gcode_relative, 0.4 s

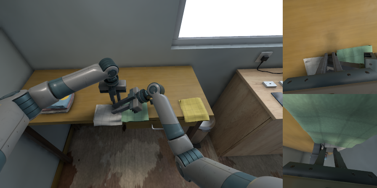R 576 122 862, 0 84 -54, -100 0 0, 30. L 625 113 855, 4 0 -100, -1 -100 0, 19. Base. Head -3 49. Camera 133 -3 1489, 66 -3 -75, -5 -100 0

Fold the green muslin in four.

T1 G91 G1 X-1.5 Y-6.3 Z11.1 A-0.6 B-0.4 C0.0 S29.6
T2 G91 G1 X0.2 Y0.4 Z4.9 A0.0 B0.0 C0.0 S18.8
